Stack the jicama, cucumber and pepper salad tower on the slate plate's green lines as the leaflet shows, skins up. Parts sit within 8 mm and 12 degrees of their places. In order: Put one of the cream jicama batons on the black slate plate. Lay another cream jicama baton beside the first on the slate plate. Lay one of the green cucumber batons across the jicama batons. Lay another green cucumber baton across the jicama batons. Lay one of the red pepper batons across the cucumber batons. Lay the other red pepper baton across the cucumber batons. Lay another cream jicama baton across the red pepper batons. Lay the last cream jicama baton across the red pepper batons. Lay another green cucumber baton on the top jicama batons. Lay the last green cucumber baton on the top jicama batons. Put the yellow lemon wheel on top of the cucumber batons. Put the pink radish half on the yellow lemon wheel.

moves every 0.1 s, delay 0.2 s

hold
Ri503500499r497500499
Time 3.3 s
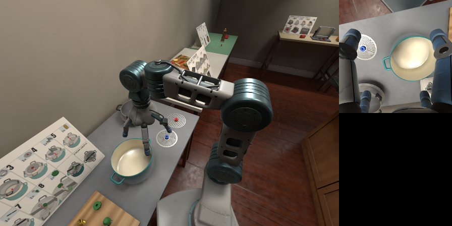C545 R480613333500600500401500489161t500407658i593500658m500593658r407500658e546551305

Ri511500495r489500495
Ri518500490r482500490
Ri521500487r479500487
hold
Ri512500491r488500491
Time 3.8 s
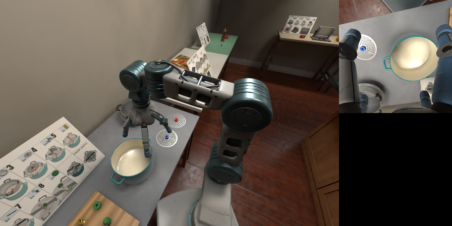C545 R480613333500600500401500489161t500407658i609500649m500593658r391500649e546551305

Ri509500493r491500493
Ri507500494r493500494
hold
R502500502500501500500
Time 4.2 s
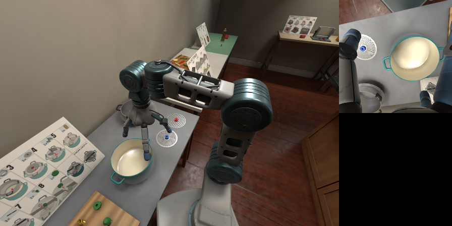C545 R480613333500600500401500489161t500407658i623500639m500593658r377500639e546551305

R509500509500505500500
R523500521500512500500
R540500533500519500500
R558500542500526500500
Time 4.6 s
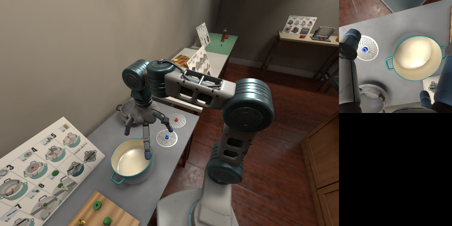C545 R484613337500600500400500497161t500407658i624500638m500593658r376500638e549550304

R574499545500532500500
R589499541500537500500
R601500533500540500500e536500480
R608500522500541499500e535500476
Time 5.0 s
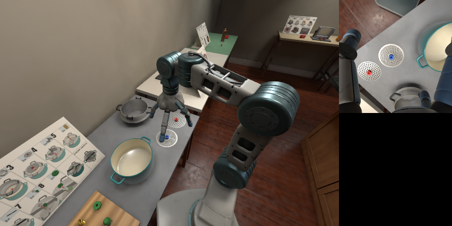C545 R514613354500600500409500541161t500407658i624500638m500593658r376500638e561550300

R608499509500540499500e531500473
R600499497501537499500e526500471
R587500488501532499500
R571500484500526499500
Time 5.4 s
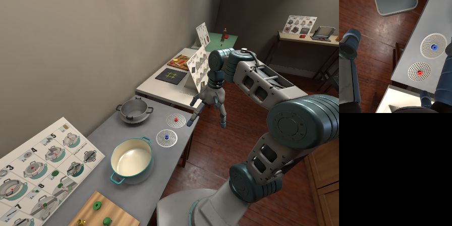C545 R558613359499600500446500584161t500407658i624500638m500593658r376500638e574550289

R551500485500520499500
R529500490500512499500
R511500495
R502500499
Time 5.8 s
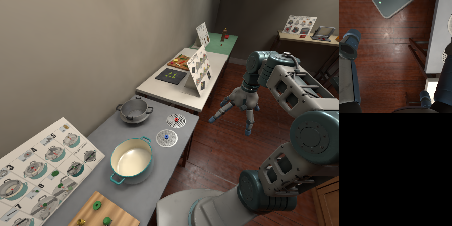C545 R582613353499600500474500596161t500407658i624500638m500593658r376500638e578550281

R499500501
hold
hold
hold
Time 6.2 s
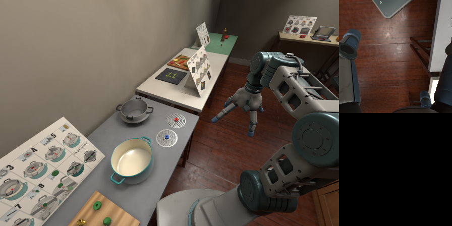C545 R582613353500600500474500597161t500407658i624500638m500593658r376500638e578550281

B500500498
B500500491
B500500479
B500500467
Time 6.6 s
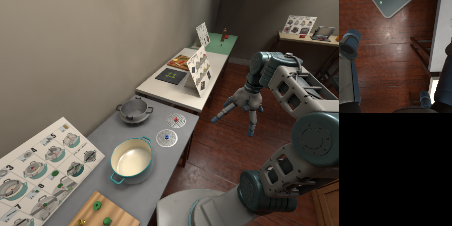C545 R582613353500600500474500597161t500407658i624500638m500593658r376500638e578550281

R501500499 B500500457
R501500499500501500500 B500500448
B500500440
B500500433
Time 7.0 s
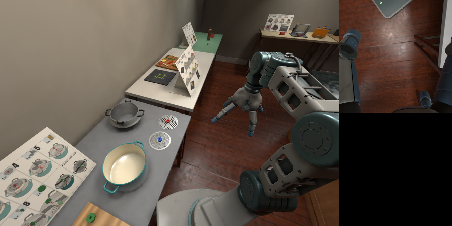C545 R582613353500600500474500597161t500407658i624500638m500593658r376500638e578550281

B500500428
R501500500 B500500425
B500500423
B500500422
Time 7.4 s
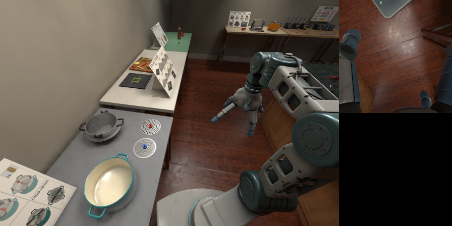C545 R582613353500600500475500597161t500407658i624500638m500593658r376500638e578550281

B500500423
B500500426
B500500430
B500500437
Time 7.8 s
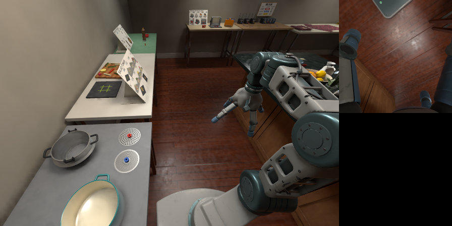C545 R583613353500600500475500597161t500407658i624500638m500593658r376500638e578550281

B500500445
B500500454
R499500500 B500500463
B500500474
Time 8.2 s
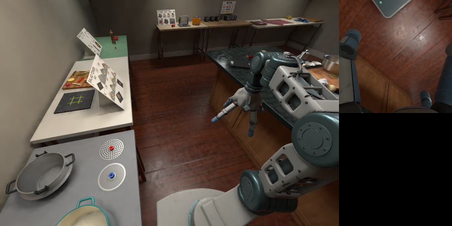C545 R583613353500600500475500597161t500407658i624500638m500593658r376500638e578550281

B500500485
R498500501500499500500
B503500500
B507500502
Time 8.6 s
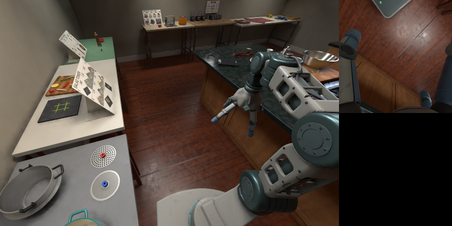C545 R582613353500600500474500597161t500407658i624500638m500593658r376500638e578550281

R500500501 B512500501
B516500501
B520500500
B524500500
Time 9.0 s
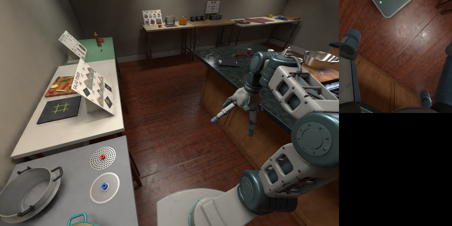C545 R582613353500600500474500597161t500407658i624500638m500593658r376500638e578550281

B528500500
B532500500
B535500500
B539500500
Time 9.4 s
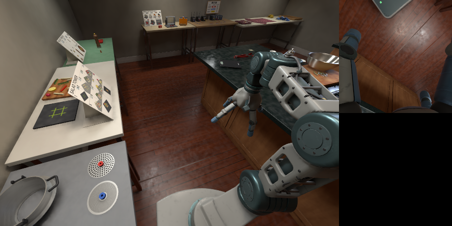C545 R582613353500600500474500597161t500407658i624500638m500593658r376500638e578550279

B543500500
B547500500
B550500500
B552500500
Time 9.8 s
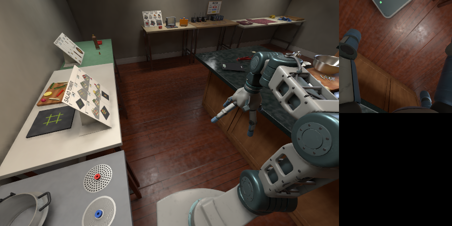C545 R582613353500600500474500597161t500407658i624500638m500593658r376500638e578550281

B555500500
B558500500
B561500501
B564500501
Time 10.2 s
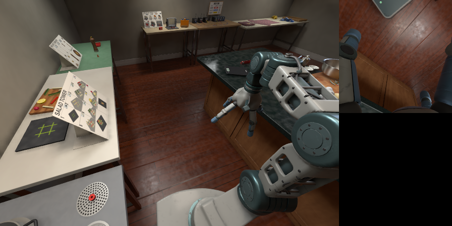C545 R582613353500600500474500597161t500407658i624500638m500593658r376500638e578550281

B566500500
B567500500
B569500500
B571500500
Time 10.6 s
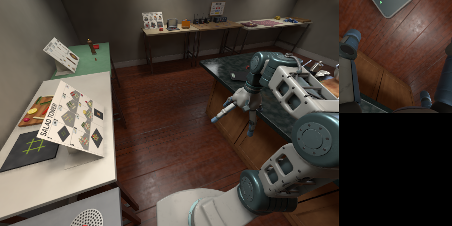C545 R582613353500600500474500597161t500407658i624500638m500593658r376500638e578550281

B572500500
B573500500
B574500500
B574500500
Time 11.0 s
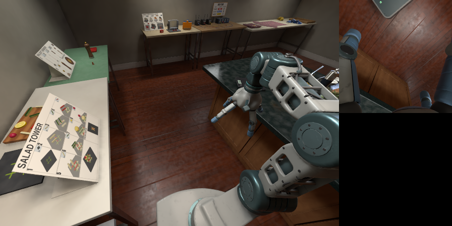C545 R582613353500600500474500597161t500407658i624500638m500593658r376500638e578550281

B575500500
B575500500
B575500501
B574500501
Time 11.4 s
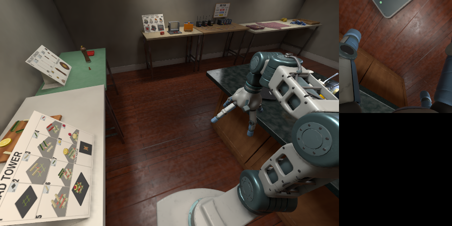C545 R582613353500600500474500597161t500407658i624500638m500593658r376500638e578550281

B574500500
B573500500
B572500500
B570500500
